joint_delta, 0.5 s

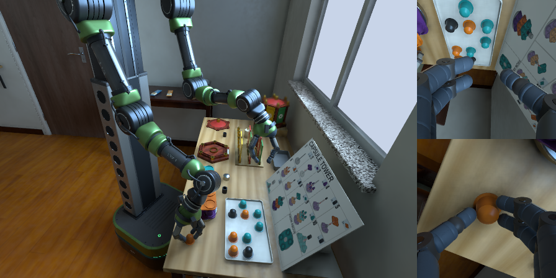R joints 3 17 57 -36 -93 -62, 518 -307 28, 0 0 -100, 45 89 0, 22, tips 0 -20 146, 12 19 147, -12 19 147. L joints -18 14 90 -13 -57 -121, 643 12 221, 23 -44 -87, 89 46 0, 30, tips 0 24 146, 12 -23 146, -12 -23 147. Torso joints 724. Base. Camera 809 -675 722, -44 73 -53, 85 53 3

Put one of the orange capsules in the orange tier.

R500500500500500500480t500508498i500493499m500492498 L500500500500500500501t500500500i500500500m500500500 B500500500
